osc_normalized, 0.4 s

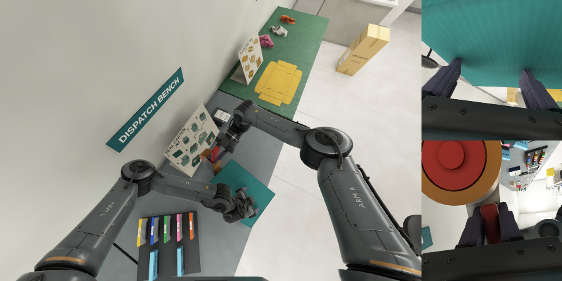R 428 -12 377, -67 62 -41, -67 -74 -2, 26. L 265 -191 251, 23 -51 -83, 90 43 -1, 94. Base. Head 0 64. Camera 222 0 1003, 44 0 -90, 0 -100 0

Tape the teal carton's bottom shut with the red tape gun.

[0.003, 0.005, 0.275, 0.004, 0.000, -0.003, 1.00, 0.000, 0.000, 0.000, 0.000, 0.000, 0.000, -1.00, 0.000, 0.000, 0.000, 0.000, 0.000]
